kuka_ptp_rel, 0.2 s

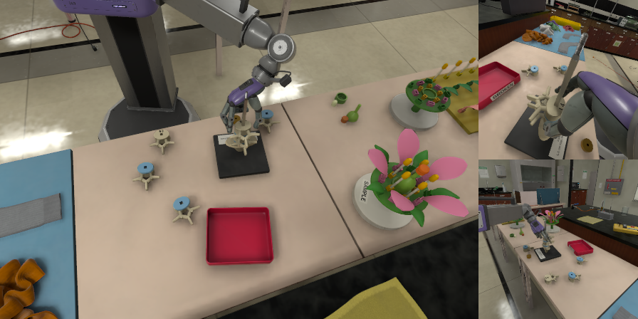R joints -59 82 238 -40 -97 147, 534 520 927, 40 8 -91, 19 -98 -1, 64, tips 15 8 122, 24 87 123, 6 86 123, -8 31 78, -18 32 70. Torso joints 705. Base. Camera 1023 482 1551, -51 4 -86, -1 100 6

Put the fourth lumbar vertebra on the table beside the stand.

PTP_REL {A1 -0.03, A2 -0.02, A3 -1.1, A4 0.01, A5 -0.01, A6 0.03}
GRIP(63.9)
